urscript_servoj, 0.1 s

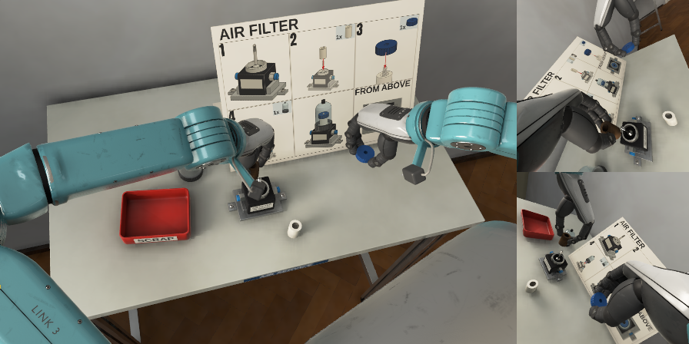R joints 115 37 -80 115 78 -75 46, 517 -66 183, 0 0 -100, 82 57 0, 22, tips 15 27 124, 24 63 125, 6 65 125. L joints -34 135 57 121 89 -45 42, 516 127 151, 0 0 -100, -82 58 0, 16, tips 14 -29 124, 24 -61 125, 6 -60 125. Torso joints 169. Base. Camera 127 166 799, 50 -6 -86, -5 -100 5
servoj([2.0144, 0.6512, -1.3899, 2.0096, 1.3665, -1.3055, 0.8068]) # right
rq_move(196) # right
set_thumb([0.015, 0.027, 0.124]) # right
set_index([0.024, 0.063, 0.125]) # right
set_middle([0.006, 0.065, 0.125]) # right
servoj([-0.5932, 2.3634, 1.0028, 2.1038, 1.5542, -0.7797, 0.7411]) # left
rq_move(212) # left
set_thumb([0.014, -0.029, 0.124]) # left
set_index([0.024, -0.061, 0.125]) # left
set_middle([0.006, -0.060, 0.125]) # left
set_torso([0.169])
set_base([0.000, 0.000, 0.0000])

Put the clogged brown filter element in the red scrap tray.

servoj([2.0159, 0.6505, -1.3893, 2.0102, 1.3671, -1.3070, 0.8077]) # right
rq_move(234) # right
set_thumb([0.017, 0.047, 0.118]) # right
set_index([0.023, 0.053, 0.122]) # right
set_middle([0.006, 0.055, 0.121]) # right
servoj([-0.5523, 2.1865, 0.9962, 2.1426, 1.6243, -0.8433, 0.5698]) # left
rq_move(251) # left
set_thumb([0.015, -0.039, 0.121]) # left
set_index([0.023, -0.055, 0.123]) # left
set_middle([0.006, -0.056, 0.124]) # left
set_base([0.000, 0.000, 0.0003])
